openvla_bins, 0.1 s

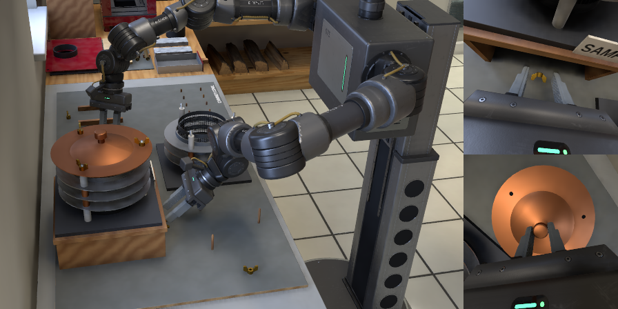R -358 -66 1855, -11 95 30, -95 -19 23, 27. L -157 142 1591, -74 64 22, -20 -53 83, 44. Base. Camera 1019, 3 -85 -53

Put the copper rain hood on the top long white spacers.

136 112 118 128 130 131 2 128 128 128 128 128 128 102 128 128 128
